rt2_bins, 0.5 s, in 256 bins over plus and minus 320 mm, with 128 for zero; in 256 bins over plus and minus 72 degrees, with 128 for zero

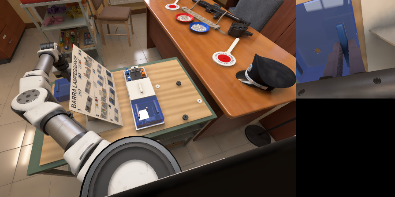R 863 287 81, 0 0 -100, 6 -100 0, 11. Base. Camera 240 -18 667, 54 -15 -83, -26 -97 0

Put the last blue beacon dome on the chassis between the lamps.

0 128 128 169 128 128 128 254 128 128 128
